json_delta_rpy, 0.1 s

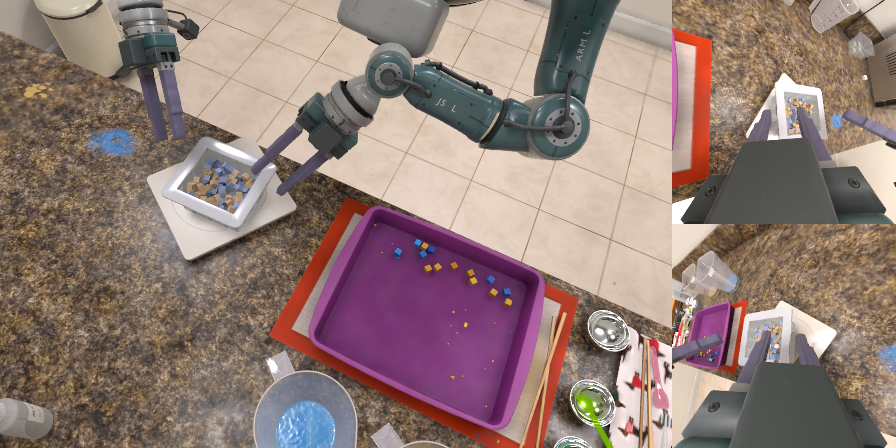R 379 -252 1043, 57 47 -67, 3 -83 -56, 38. L 377 -72 1043, 54 -49 -68, 2 -81 59, 38. Camera 703 163 1633, -45 -17 -88, -45 89 5

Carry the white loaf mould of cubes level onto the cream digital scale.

{"right": {"position": {"x": -3.5, "y": -1.6, "z": 12.1}}, "left": {"position": {"x": -3.9, "y": 1.3, "z": 11.3}}}
